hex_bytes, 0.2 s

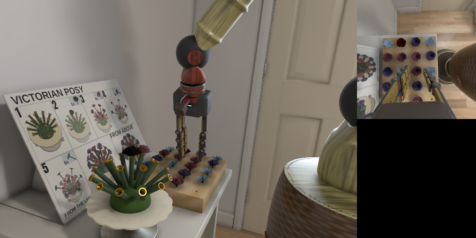R 58 282 765, 8 97 24, 94 1 -35, 41. Base. Camera 390, 2 25 97, 100 -7 0

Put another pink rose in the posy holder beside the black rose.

7FE7FC801800800800B10800800800
